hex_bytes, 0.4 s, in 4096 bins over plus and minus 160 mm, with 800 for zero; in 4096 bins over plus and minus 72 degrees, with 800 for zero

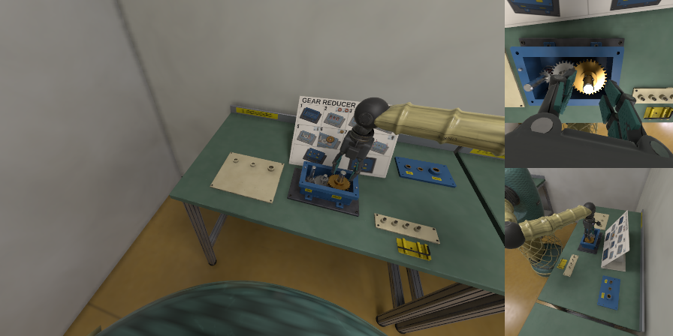R 335 536 512, 0 100 0, 82 0 -57, 52. Base. Camera 667, 0 72 70, 100 0 0

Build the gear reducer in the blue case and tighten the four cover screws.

A78A3F7188057F67B988E800800800
